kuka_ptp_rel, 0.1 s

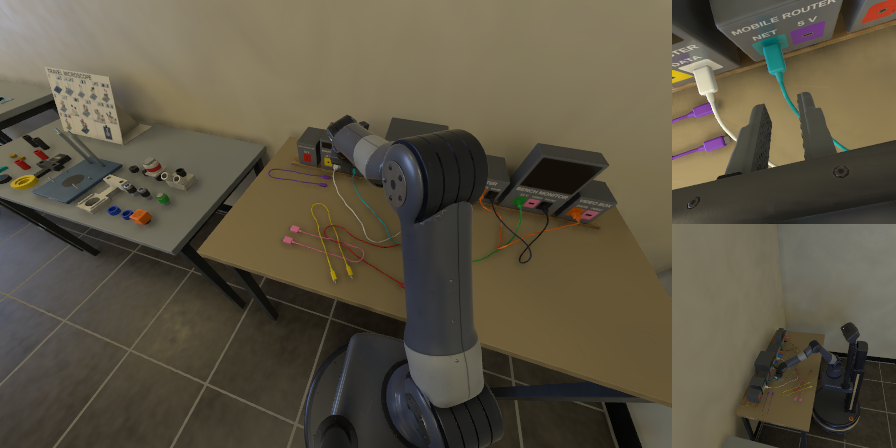R joints -35 44 62 -22 51 46, 618 315 96, 50 -1 -87, 0 -100 1, 25. Torso joints 414. Base. Camera 12 178 592, 58 19 -79, 31 -95 0

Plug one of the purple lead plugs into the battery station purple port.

SET_base({forward 0.0, left 7.7, turn_left 0.00})
